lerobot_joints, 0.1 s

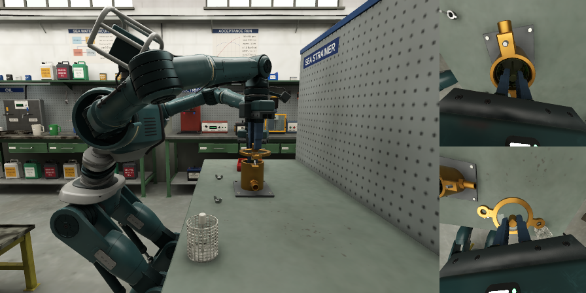R joints 114 48 -98 93 -74 99 -157, 477 -251 216, -1 -1 -100, 38 -92 1, 17. L joints 110 4 -113 72 -64 77 -53, 508 -15 115, 0 0 -100, 92 -40 0, 15. Torso joints 265. Base. Camera 372 -905 315, 1 99 -16, 100 -1 0
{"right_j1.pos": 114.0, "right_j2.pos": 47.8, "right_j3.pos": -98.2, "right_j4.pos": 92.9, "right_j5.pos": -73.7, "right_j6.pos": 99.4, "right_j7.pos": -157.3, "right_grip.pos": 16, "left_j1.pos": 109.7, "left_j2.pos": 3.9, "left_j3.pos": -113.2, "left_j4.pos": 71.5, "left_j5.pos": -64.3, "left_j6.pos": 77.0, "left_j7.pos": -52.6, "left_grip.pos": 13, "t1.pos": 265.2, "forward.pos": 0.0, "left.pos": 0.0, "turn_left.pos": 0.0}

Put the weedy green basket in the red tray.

{"right_j1.pos": 114.2, "right_j2.pos": 47.8, "right_j3.pos": -98.0, "right_j4.pos": 93.1, "right_j5.pos": -73.6, "right_j6.pos": 99.6, "right_j7.pos": -157.2, "right_grip.pos": 8, "left_j1.pos": 113.2, "left_j2.pos": 3.8, "left_j3.pos": -111.6, "left_j4.pos": 70.4, "left_j5.pos": -61.9, "left_j6.pos": 80.4, "left_j7.pos": -53.4, "left_grip.pos": 6, "t1.pos": 265.1, "forward.pos": -0.2, "left.pos": 0.0, "turn_left.pos": 0.0}
